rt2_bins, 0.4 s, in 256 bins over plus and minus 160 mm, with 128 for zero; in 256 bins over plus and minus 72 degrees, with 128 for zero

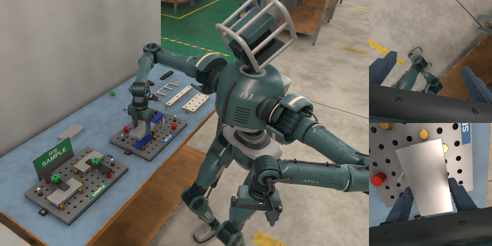R 343 -313 100, 0 1 -100, -35 94 1, 60. L 373 349 195, 0 0 -100, 72 -70 0, 110. Base. Camera 893 617 941, -53 -61 -60, -78 63 5

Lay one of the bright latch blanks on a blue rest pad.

0 128 127 107 127 127 128 139 128 128 128 128 128 128 0 128 128 128
